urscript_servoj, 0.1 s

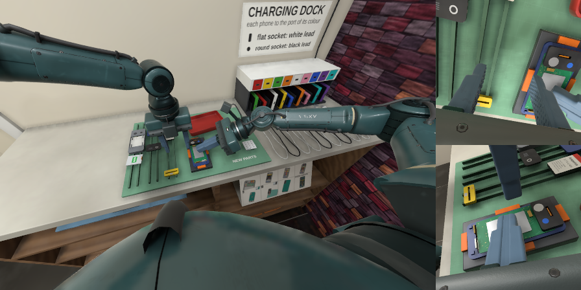R joints 77 56 -95 114 -50 28 -62, 419 -48 43, 9 89 -45, 99 -10 1, 0. L joints 117 13 -119 96 117 -67 72, 434 23 57, -1 -1 -100, 3 -100 1, 52. Torso joints 248. Base. Head -15 47. Camera 104 -20 395, 65 -18 -73, -26 -97 0
servoj([1.3473, 0.9786, -1.6607, 1.9850, -0.8725, 0.4848, -1.0749]) # right
rq_move(255) # right
servoj([2.0365, 0.2327, -2.0770, 1.6703, 2.0397, -1.1702, 1.2483]) # left
rq_move(135) # left
set_torso([0.248])
set_base([0.000, 0.000, 0.0000])
set_head([-0.2627, 0.8281])

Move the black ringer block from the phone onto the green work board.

servoj([1.3543, 0.9602, -1.7052, 1.9674, -0.9085, 0.4918, -1.0447]) # right
servoj([1.9790, 0.1025, -2.0533, 1.4566, 2.0611, -1.2177, 1.1999]) # left
set_torso([0.246])
